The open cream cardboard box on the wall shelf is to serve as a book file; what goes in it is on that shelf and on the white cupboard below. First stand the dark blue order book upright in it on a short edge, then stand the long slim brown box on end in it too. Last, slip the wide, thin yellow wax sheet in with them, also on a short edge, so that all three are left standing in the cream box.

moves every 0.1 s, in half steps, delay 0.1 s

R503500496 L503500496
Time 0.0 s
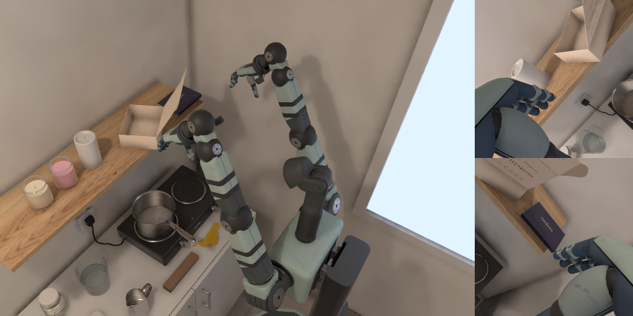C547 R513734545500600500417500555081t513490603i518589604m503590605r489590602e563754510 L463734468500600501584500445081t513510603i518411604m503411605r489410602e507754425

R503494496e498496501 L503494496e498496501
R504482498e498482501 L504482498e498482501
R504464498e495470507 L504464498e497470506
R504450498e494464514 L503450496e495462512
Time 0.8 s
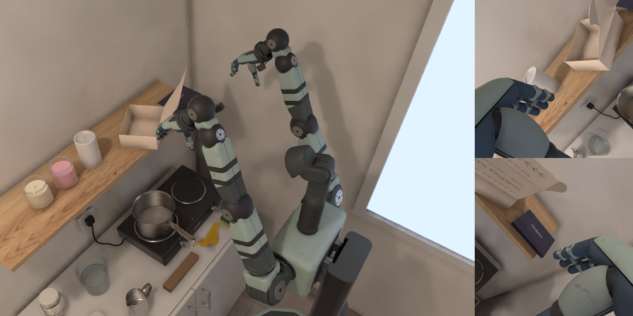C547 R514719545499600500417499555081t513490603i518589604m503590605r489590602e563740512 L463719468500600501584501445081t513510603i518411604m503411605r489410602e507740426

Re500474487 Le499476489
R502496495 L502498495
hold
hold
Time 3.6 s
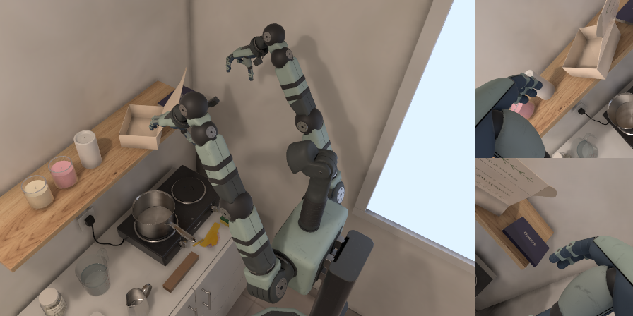C547 R505723556491600500413492549070t513497605i520577606m505581605r491534555e567737513 L461720472511599511584497445081t513530591i518392591m503391593r489391589e506737422

R447538562503474528500t500511500i500489500m500489500 L482522530522502477500
R450538560502476529500t500511500i500494500m500489500 L483522527523502479500
R454544563503478530500t500506500i500496500m500493500 L485524526525504480500
R454550567503482530500t500504500i500496500m500495500 L484526525525504480500
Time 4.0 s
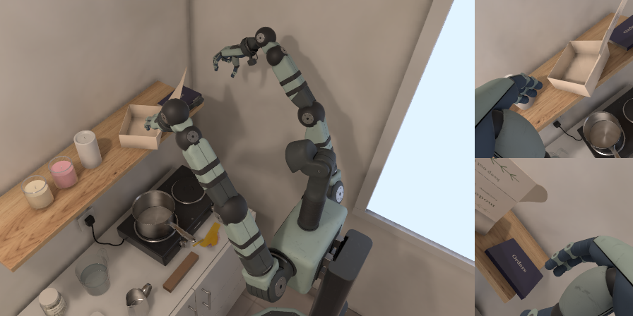C547 R493732570472596498409474533046t513509605i520568605m505569605r491534555e571740524 L457725480527592527582493443081t513530591i518392591m503391593r489391589e503737418

R457558568504486529500t500504500m500496500 L484528525525504480500
R458562570508490528500t500504500 L482530525525504482500
R460566569511494528500t500505500i500498500m500497500 L484530525526504484500
R463566567514498526500t501513498i500493499m500493498r500500498 L488528520528502485500
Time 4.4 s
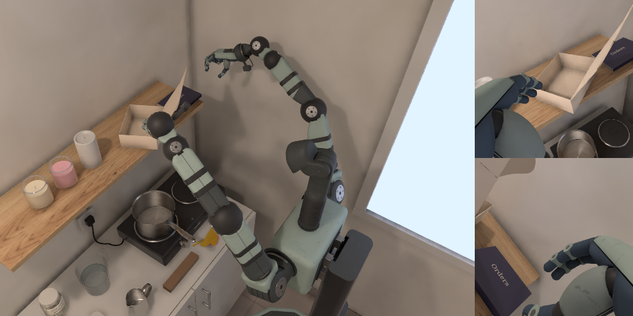C547 R483744585453588500414454524039t513513605i520564606m505565605r491534555e575748537 L453731486540582541579492439081t513530591i518392591m503391593r489391589e499737410

R466566563517502527500t500501500i500499500m500499500r500499500 L493526513528500485500
R466562559519504528500i500502500m500502500 L497524506529500487500
R467558554520506530500r500500501 L499524503529500487500
R470552545523506531500 L501524502529500487500e470522443
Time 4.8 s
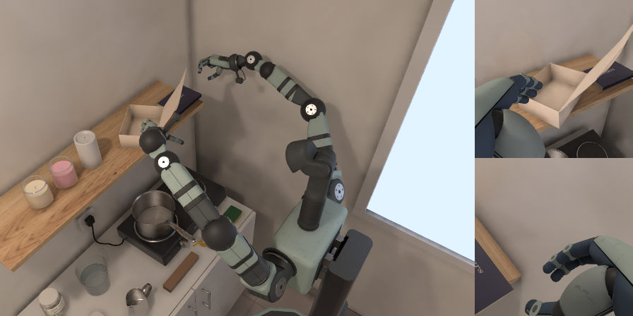C547 R475757599437576512426436518036t513516605i520564605m505564605r491533555e577756546 L452736490548567557578497437081t513530591i518392591m503391593r489391589e495739398

R473546539521506532500 L504524500529498487500
R476538531519508531500t500499500 L508526498529496487500
R480532522517508532500 L512524498528496485500
R486530512516506534500 L516524496528494485500
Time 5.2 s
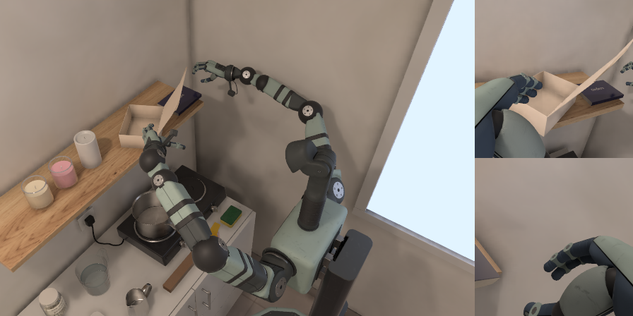C547 R469765607422558525443419511038t513514605i520565605m505565605r491534555e577765552 L453741491552548570579502439081t513530591i518392591m503391593r489391589e490744385

R491528505514504535500 L520526494527494483500
R496526497512502535500 L524528494526494484500
R502526490510498536500 L528532494525492482500
R507524483506496537500 L535534493525492482500e478542459
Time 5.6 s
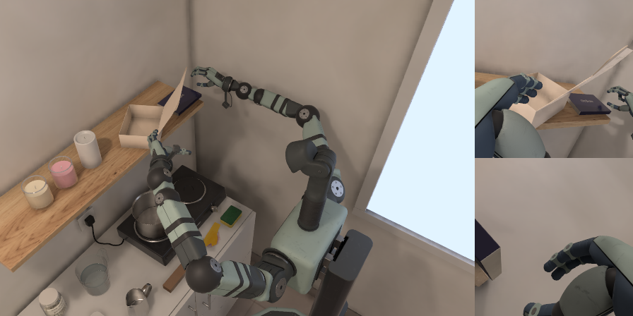C547 R467771608411534530466406504038t513514605i520565605m505565605r491534555e576775557 L458747490553528580583504444081t513530591i518392591m503391593r489391589e487751375

R515524476505494538500 L542538494525492482500e470552461
R520524469504492537500 L547542491522490482500e471554466
R524526465503490535500 L558548490522488482500e476550467
R526522464501488531500 L560546489518490483500e479546477
